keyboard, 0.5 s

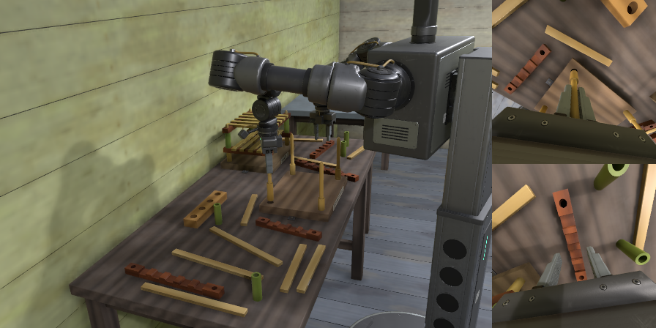R 316 649 1928, 0 100 0, 84 0 -54, 48. L 46 559 1368, 0 100 0, -4 0 100, 12. Base. Camera 715, -2 37 93, 100 6 0

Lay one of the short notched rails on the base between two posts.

R> f31 s1 L> a2 f8 e1 x12
